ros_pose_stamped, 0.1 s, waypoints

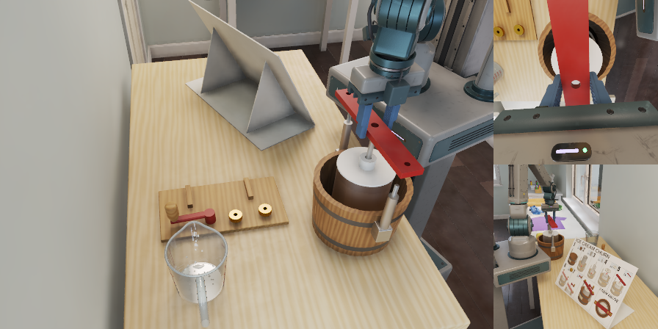R 334 207 263, 0 0 -100, -97 24 0, 40. Base. Camera 839 640 724, -36 -66 -66, -87 49 0
pose: {position: {x: 0.3345, y: 0.2073, z: 0.2632}, orientation: {x: 0.617, y: -0.787, z: 0.002, w: 0.001}}
gripper: {position: 0.0398}
base: {forward: 0.0000, left: 0.0000, turn_left: 0.000}

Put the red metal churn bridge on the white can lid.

pose: {position: {x: 0.3324, y: 0.2098, z: 0.2601}, orientation: {x: 0.586, y: -0.810, z: 0.002, w: 0.001}}
gripper: {position: 0.0295}
